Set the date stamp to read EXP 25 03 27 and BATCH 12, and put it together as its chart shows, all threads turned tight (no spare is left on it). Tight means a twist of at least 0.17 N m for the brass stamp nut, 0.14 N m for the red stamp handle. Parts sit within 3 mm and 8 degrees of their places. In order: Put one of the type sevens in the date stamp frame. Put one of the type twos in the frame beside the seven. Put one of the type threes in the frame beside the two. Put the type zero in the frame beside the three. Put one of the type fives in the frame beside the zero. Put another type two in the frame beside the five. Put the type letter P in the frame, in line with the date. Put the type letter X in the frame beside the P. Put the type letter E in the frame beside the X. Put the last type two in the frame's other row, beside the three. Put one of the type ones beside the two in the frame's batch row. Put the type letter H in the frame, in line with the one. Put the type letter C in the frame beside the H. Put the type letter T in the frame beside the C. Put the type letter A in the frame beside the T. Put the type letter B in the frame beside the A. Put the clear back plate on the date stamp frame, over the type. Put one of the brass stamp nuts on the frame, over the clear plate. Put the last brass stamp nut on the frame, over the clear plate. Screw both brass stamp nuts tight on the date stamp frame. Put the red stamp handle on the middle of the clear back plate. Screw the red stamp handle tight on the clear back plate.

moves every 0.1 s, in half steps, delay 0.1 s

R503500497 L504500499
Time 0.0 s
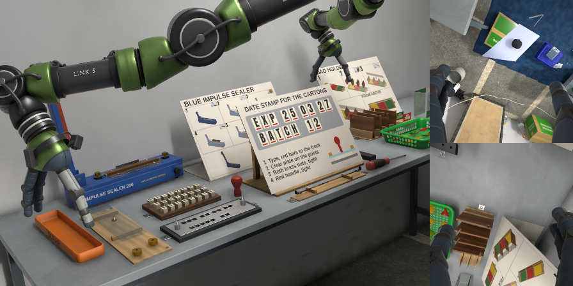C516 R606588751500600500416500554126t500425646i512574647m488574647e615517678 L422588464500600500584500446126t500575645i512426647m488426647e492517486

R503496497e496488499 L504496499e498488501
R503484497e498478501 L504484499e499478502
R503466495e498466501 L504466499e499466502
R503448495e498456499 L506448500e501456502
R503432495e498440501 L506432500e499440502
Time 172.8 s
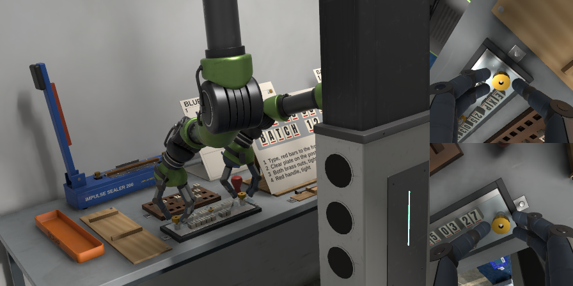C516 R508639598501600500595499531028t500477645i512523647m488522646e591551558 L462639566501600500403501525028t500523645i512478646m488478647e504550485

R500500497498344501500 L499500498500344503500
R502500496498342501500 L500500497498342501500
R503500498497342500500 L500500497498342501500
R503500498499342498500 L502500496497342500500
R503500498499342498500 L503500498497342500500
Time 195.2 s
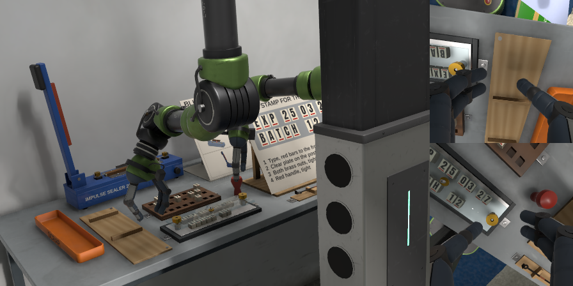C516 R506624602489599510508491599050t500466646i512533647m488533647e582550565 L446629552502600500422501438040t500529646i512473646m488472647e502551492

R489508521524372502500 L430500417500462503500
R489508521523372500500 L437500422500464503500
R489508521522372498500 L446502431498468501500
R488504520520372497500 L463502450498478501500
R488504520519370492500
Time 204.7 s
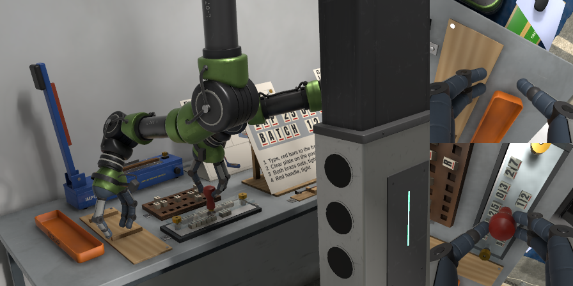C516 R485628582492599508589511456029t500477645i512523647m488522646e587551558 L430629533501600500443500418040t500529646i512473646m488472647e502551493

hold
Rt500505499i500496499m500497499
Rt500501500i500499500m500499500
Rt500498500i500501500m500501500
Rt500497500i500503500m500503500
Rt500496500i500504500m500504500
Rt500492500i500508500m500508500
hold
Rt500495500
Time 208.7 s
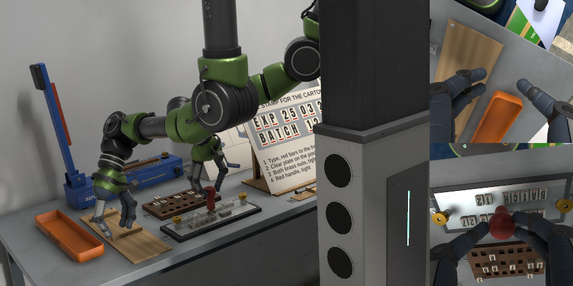C516 R485628582498600500412499453029t500476645i512523646m488522646e552542562 L430629533501600500443500418040t500529646i512473646m488472647e502551493

R503500498496660498500
R503500498496660498500
R502500496496660498500
R502502496499660498500
R502502496499660498500
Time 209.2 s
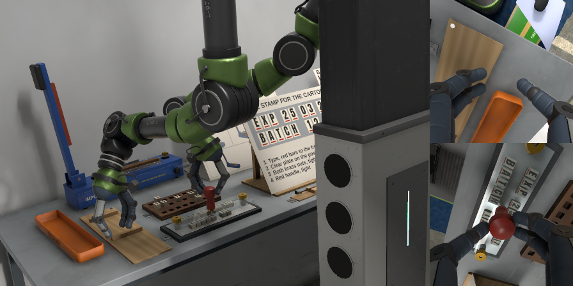C516 R486628582499600501415499552029t500476645i512523646m488522646e548539569 L430629533501600500443500418040t500529646i512473646m488472647e502551493

R500502497497660500500t500512496i500492498m500493498
R502502499497660500500t500513496i500491498m500492498
R502500499496662501500
R502502499497662502500
R502502499497662502500
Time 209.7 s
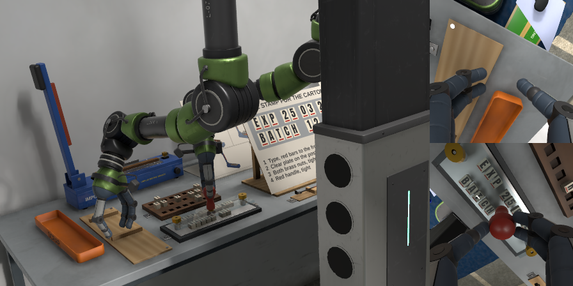C516 R485628581500600501503499600029t500477645i512523646m488523646e560545569 L430629533501600500443500418040t500529646i512473646m488472647e502551493

R502502499498660501500
R503502500498660501500
R503502500500654503500
R503502500500646503500
R503502500502632503500
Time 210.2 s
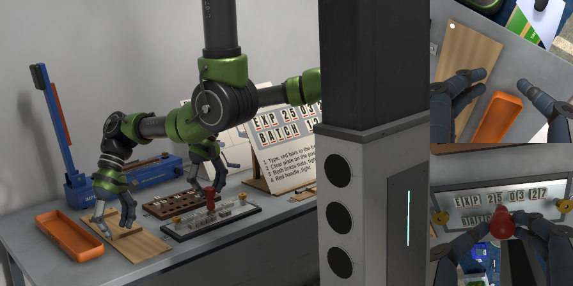C516 R485628581502600500588499548029t500476645i512523646m488522646e577549563 L430629533501600500443500418040t500529646i512473646m488472647e502551493

R502502499501598504500
R502502499502560503500
R502502499502528503500
hold
hold
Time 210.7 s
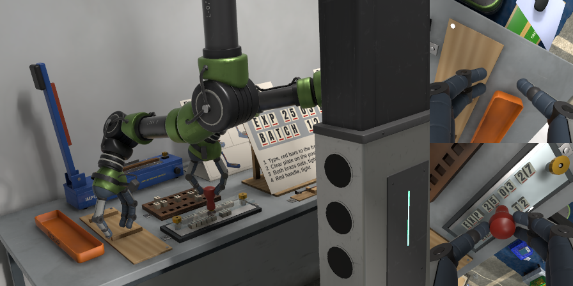C516 R485628582500600499600500497029t500477645i512523646m488522646e583550560 L430629534501600500443500418040t500529646i512473646m488472647e502551493

hold
Rt500509498i500493498m500494499
Rt500507498i500494498m500495499
R503502500500498500500t500503499i500497499m500498499
R502502499500494500500t500499500i500501500m500500499
R502502499500488500500t500498500i500502500m500502500
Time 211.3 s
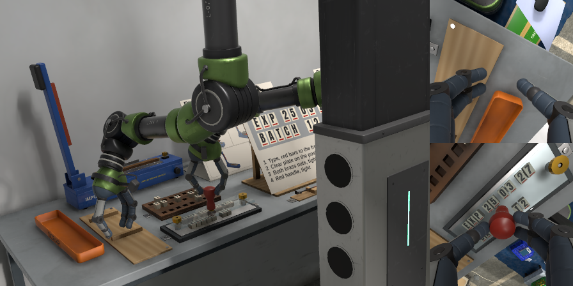C516 R485628582500600500600500497030t500476645i512524646m488523646e583550560 L430629533501600500443500418040t500529646i512473646m488472647e502551493

R502502499501482502500t500497500i500503500m500503500
R503502500500454500500t500497500i500504500m500504500
R503502500500422500500t500495500i500504500m500505500
R502500499500390500500
R500500497498368501500m500502501
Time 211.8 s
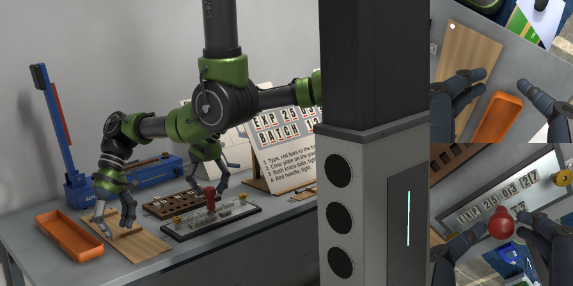C516 R485628582501600500597499523041t500471645i512529646m488528646e582550560 L430629533501600500443500418040t500529646i512473646m488472647e502551493

R498500497498354504500m500501501
R499500498497346502500
R499498498497342502500
R500498497498342501500
R503498498497342500500
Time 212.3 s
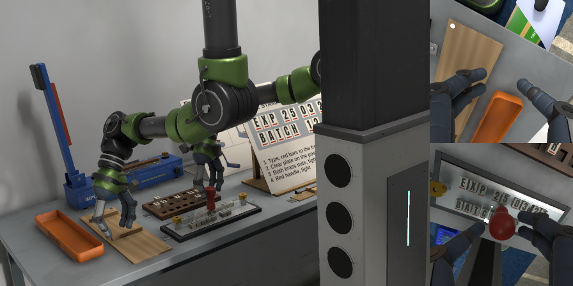C516 R485628581500600501537499593043t500469645i512530646m488530647e570548566 L430629533501600500443500418040t500529646i512473646m488472647e502551493

R503500498499342498500
R504500499499342498500
R504500499500342497500
R504498499500342497500
R504498499500342497500
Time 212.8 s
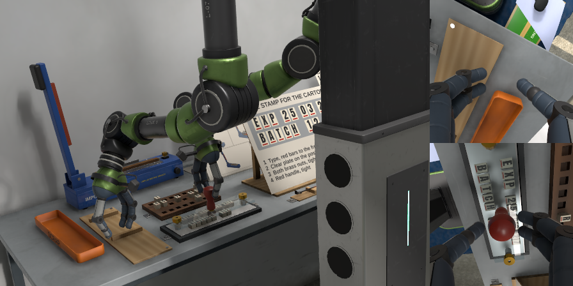C516 R485628581498600500440499580043t500469645i512530646m488530647e554542570 L430629533501600500443500418040t500529646i512473646m488472647e502551493

R506498501502342496500
R506500501502342496500
R504500502503342498500
R504500502503342498500
R504500502502342499500
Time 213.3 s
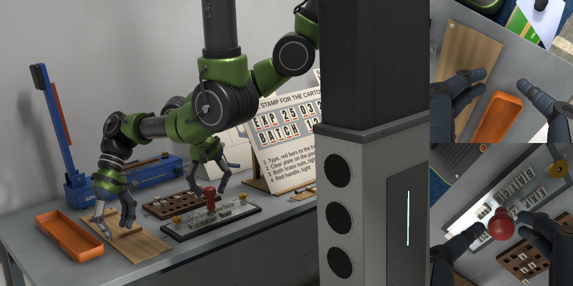C516 R485628582499600499401499489043t500469645i512530646m488530647e547539566 L430629533501600500443500418040t500529646i512473646m488472647e502551493

R503500500503342500500
R503500500503342500500
R503500500503342500500
R503500500504340502500
R501500502504340502500
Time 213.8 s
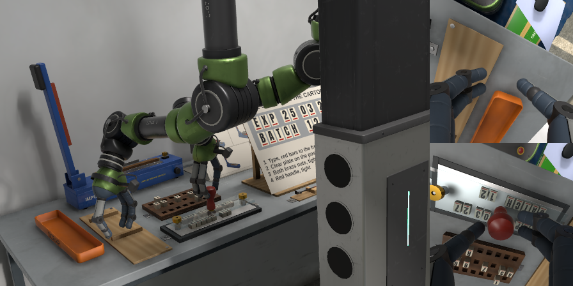C516 R485628582500600498458498409043t500469645i512530646m488530647e558545560 L430629533501600500443500418040t500529646i512473646m488472647e502551493

R501500502504340502500
R501500502502342503500
R501500502502346503500
R500500500501356504500
R500500500502368506500
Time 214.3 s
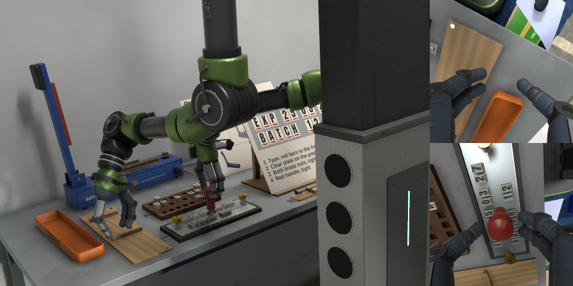C516 R485628582502600499557498418043t500469645i512530646m488530647e576549559 L430629533501600500443500418040t500529646i512473646m488472647e502551493

R498500501501404507500
R498500501502442506500
hold
R500500500
hold
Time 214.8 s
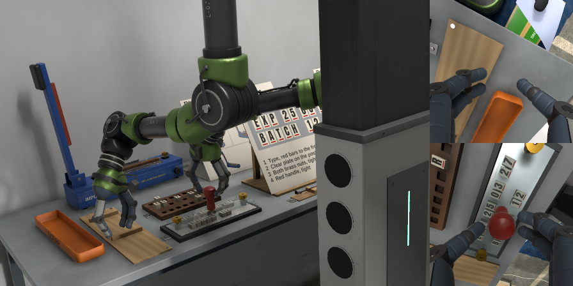C516 R485628582500600500590500456043t500469645i512530646m488530647e583550559 L430629533501600500443500418040t500529646i512473646m488472647e502551493

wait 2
Rt500503500i500497500m500496500
R502500499498500501500t500505500i500496500m500495500
Ri500496500m500495500
R502500499498506501500t500504500i500496500m500495500
R503502500500536500500t500504500i500496500m500495500
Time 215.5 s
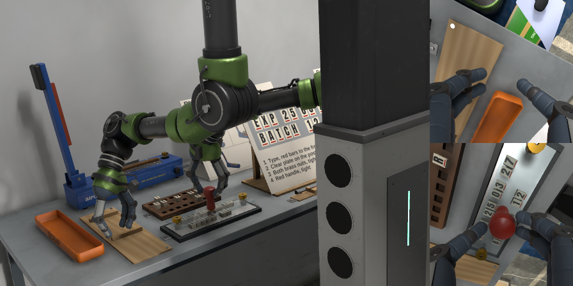C516 R485628582500600500590500457036t500473645i512526646m488525647e583550559 L430629533501600500443500418040t500529646i512473646m488472647e502551493

R503502500500570500500t500504500i500496500m500499500
R503502500500604500500t500499500i500499500
R503502500500630500500t500504499i500498500m500495499
R501502502502646499500t500510497i500495499m500491498
R501500502503656500500t500515495i500491497m500489496
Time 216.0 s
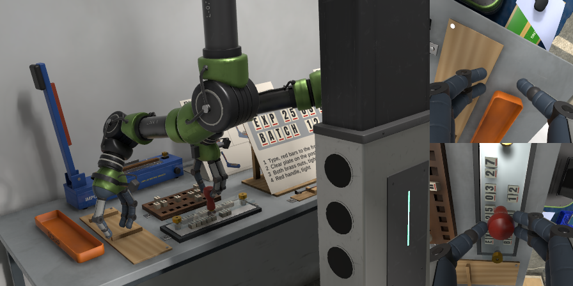C516 R485628582500600498563499423033t500473646i512523646m488523647e579550559 L430629533501600500443500418040t500529646i512473646m488472647e502551493

R501500502503660500500m500490497
R503500500503660500500m500489497
R503500500502660499500t500513496i500492498
R503500500500660497500
R503500500499660496500
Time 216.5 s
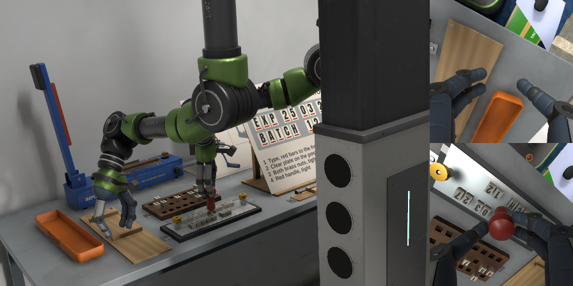C516 R485628582498600499467499406030t500475645i512522646m488522647e562546560 L430629533501600500443500418040t500529646i512473646m488472647e502551493

R502498499499660496500
R503500498498660497500
R503500498498660497500
R503500498498662497500
R503500498496662498500
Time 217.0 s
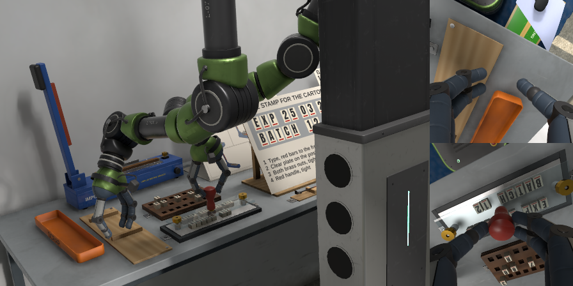C516 R485628582499600500402499481030t500475645i512522646m488522647e548540565 L430629533501600500443500418040t500529646i512473646m488472647e502551493

R503500498497662500500
R503500498497660500500
R503500498497660500500
R500500497496662501500
R500500497496662501500
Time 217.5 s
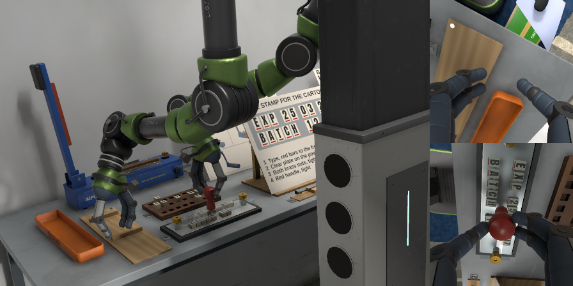C516 R485628582500600502434499575030t500476645i512522646m488522647e551541570 L430629533501600500443500418040t500529646i512473646m488472647e502551493

R500500497497662502500
R500500497497662502500
R500500497497662502500
R502500499498662504500
R502500499498662504500
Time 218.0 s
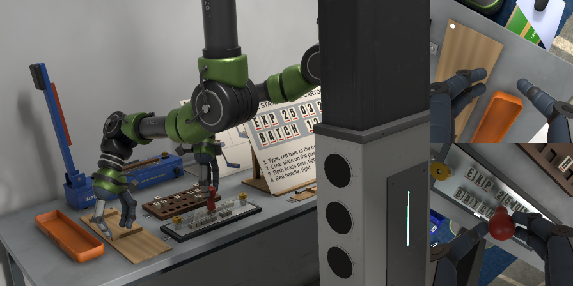C516 R485628582501600501532498595030t500476645i512522646m488522647e567547567 L430629533501600500443500418040t500529646i512473646m488472647e502551493

R502500499499658506500
R502500499499648506500
R502500499499634506500
R499500498501600507500
hold
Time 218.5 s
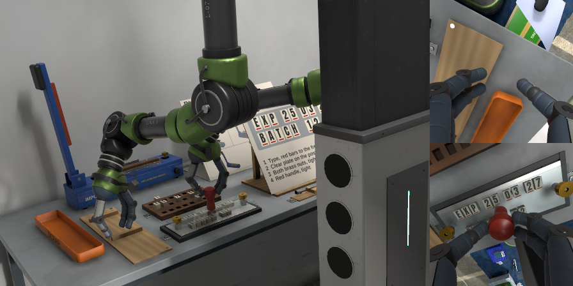C516 R485629582502600500597498524030t500475645i512522646m488522647e581550561 L430629533501600500443500418040t500529646i512473646m488472647e502551493

R499500498501528504500
hold
hold
hold
hold
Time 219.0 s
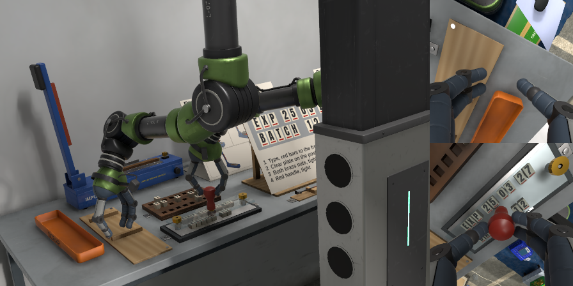C516 R485629582501600499600499498029t500475645i512522646m488522647e583550560 L430629534501600500443500418040t500529646i512473646m488472647e502551493

R499500498501498502500t500511497i500493498m500490497
R499500498501494502500t500505499i500497499m500496499
R499500498500488503500t500499500i500501500m500501500
R499500498500478503500t500498500i500502500m500502500
R502500499501448502500t500497500i500503500m500503500
R502500499501416502500t500496500i500503500m500504500
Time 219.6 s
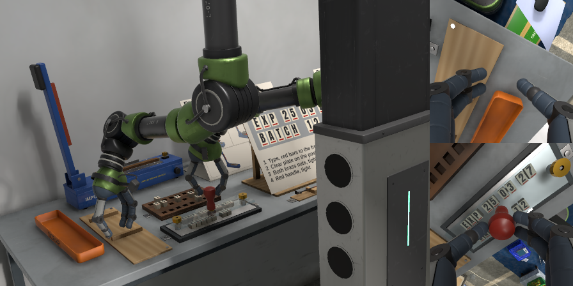C516 R485628582500600499600500502033t500474645i512524646m488524647e583550560 L430629533501600500443500418040t500529646i512473646m488472647e502551493

R502500499501384502500t500496500i500505500m500506500
R499500498500364503500t500498500
R499500498497350502500t500499500
R498500497497344502500
R500500497497342502500
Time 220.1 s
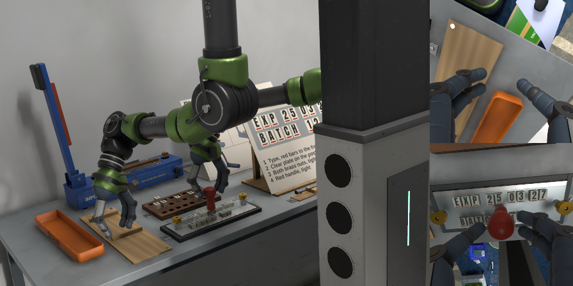C516 R486629582501600501575499566043t500470645i512529646m488530647e576549563 L430629533501600500443500418040t500529646i512473646m488472647e502551493

R500498497498342501500
R503498498497342500500
R503498498499342498500
R504498499499342498500
R504500499500342497500
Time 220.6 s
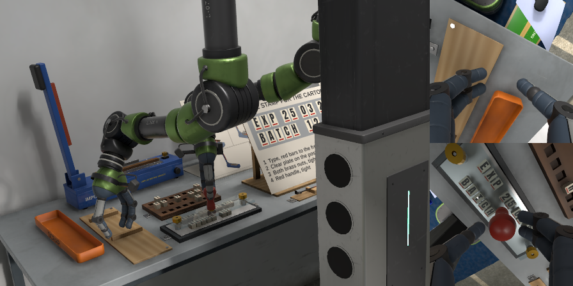C516 R485629581498600501482499598043t500469645i512530646m488530647e559544570 L430629533501600500443500418040t500529646i512473646m488472647e502551493

R506500501500342497500
R504500499502342496500
R504498499502342496500
R503498500503342498500
R504500502502342499500
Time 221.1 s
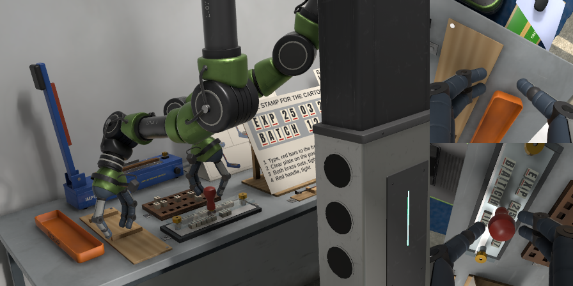C516 R485629582498600499406499535043t500469645i512530646m488530647e547539569 L430629533501600500443500418040t500529646i512473646m488472647e502551493

R504500502502342499500
R504500502502342499500
R504500502503342500500
R504500502504342499500
R504500502504342502500
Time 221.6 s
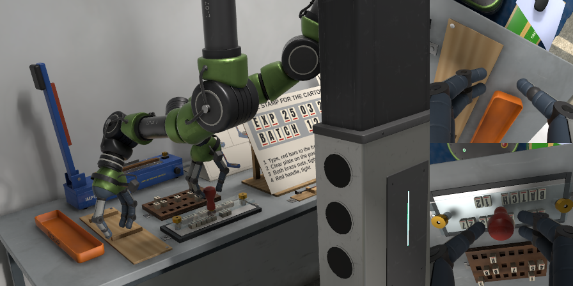C516 R485628582499600498422498438043t500469645i512530646m488530647e552542562 L430629533501600500443500418040t500529646i512473646m488472647e502551493

R501500502504342502500
R501500502504342502500
R500500500504342502500
R502500499502342503500
R500500500502350503500
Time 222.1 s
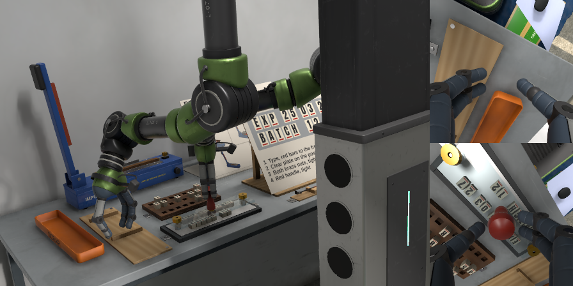C516 R485628582501600499514498401043t500469645i512530646m488530647e570548559 L430629533501600500443500418040t500529646i512473646m488472647e502551493

R500500500501360504500
R500500500501376504500
R498500501501410507500
hold
hold
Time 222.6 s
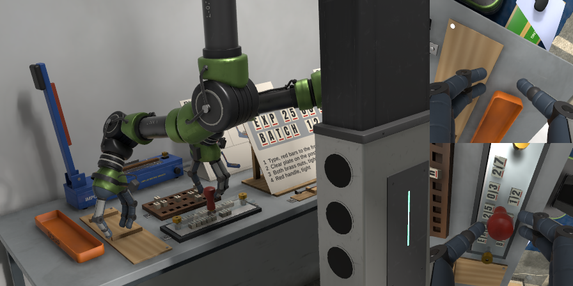C516 R485629582502600499585498448043t500469645i512530646m488530647e582550559 L430629533501600500443500418040t500529646i512473646m488472647e502551493

hold
hold
hold
R502500499500500500500t500503500i500496500m500495499
Rt500504500i500495500m500494499
Rt500504500m500495500
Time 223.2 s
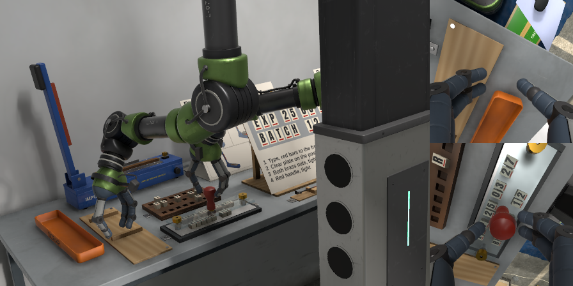C516 R485628582499600500590500457042t500470645i512529646m488530647e583550559 L430629533501600500443500418040t500529646i512473646m488472647e502551493

R502500499500506500500t500504500i500496500m500496500
R503500498499536498500t500504500i500496500m500496500
R502500499499570498500t500504500i500495500m500499500
R502502499500604500500t500501500i500499500m500499500
R503502500502630499500t500507498i500496499m500496499
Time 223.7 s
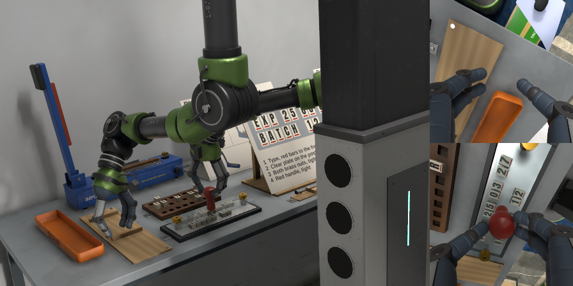C516 R485628582500600499584499445032t500475645i512523647m488524646e582550559 L430629533501600500443500418040t500529646i512473646m488472647e502551493

R503502500503646500500t500512496i500493498m500492498
R503502500503656500500t500513495i500492497m500491497
R504502502503660500500t500514496i500491498m500492498
R504502499503660498500
R504500499500660497500
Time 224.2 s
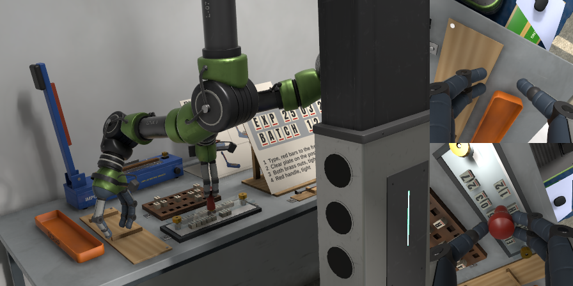C516 R485628582499600498508499400029t500476645i512522646m488521646e570548559 L430629533501600500443500418040t500529646i512473646m488472647e502551493

R504502499500660497500i500491497
R504502499500660497500
R506502498499660496500
R505502496499660496500
R505502496498660497500
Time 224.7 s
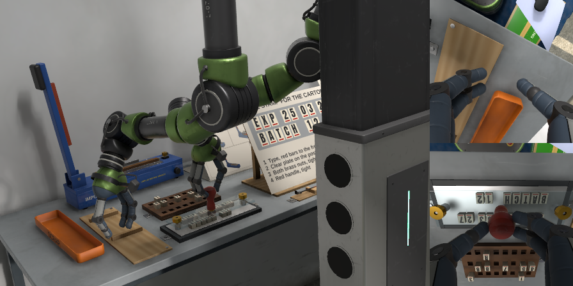C516 R485628582498600500418499443029t500476645i512522646m488521646e552542562 L430629533501600500443500418040t500529646i512473646m488472647e502551493

R505500496498662497500
R503502495496662498500
R502502496496662498500
R502502496497660500500
R502502496497660500500
